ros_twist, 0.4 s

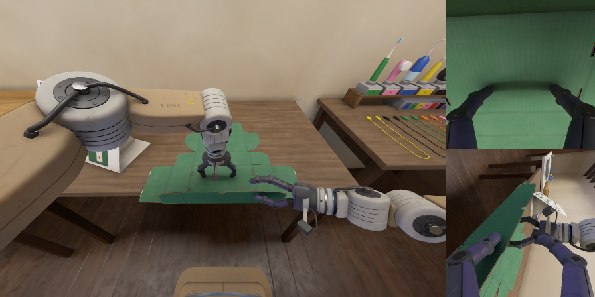R 338 -100 99, 37 87 -32, 13 29 95, 58, tips 0 -40 146, 0 35 147. L 447 19 19, 12 -1 -99, -1 100 -1, 90, tips 0 54 146, 0 -53 147. Base. Head 0 44. Camera 111 -2 485, 72 0 -69, 0 -100 0

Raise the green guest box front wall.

right_twist: {linear: {x: 0.104, y: 0.008, z: -0.032}, angular: {x: -0.18, y: 0.09, z: -0.09}}
right_gripper: {position: 0.049}
right_thumb: {thumb_x: 0.000, thumb_y: 0.008, thumb_z: 0.001}
right_index: {index_x: 0.000, index_y: 0.000, index_z: 0.000}
left_twist: {linear: {x: 0.002, y: 0.001, z: -0.001}, angular: {x: 0.01, y: 0.00, z: -0.01}}
left_gripper: {position: 0.092}
left_thumb: {thumb_x: 0.000, thumb_y: 0.000, thumb_z: 0.000}
left_index: {index_x: 0.000, index_y: -0.001, index_z: -0.002}
cmd_vel: {linear: {x: 0.000, y: 0.000}, angular: {z: 0.000}}
head: {pan: 0.00, tilt: 0.00}
